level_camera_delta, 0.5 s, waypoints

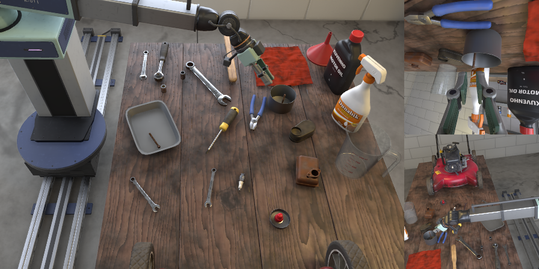R 242 827 847, 63 69 -36, 36 16 92, 14. Base. Camera 1666, 2 80 59, 100 -2 0

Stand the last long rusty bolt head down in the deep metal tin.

R391483477461448538500 B500500500
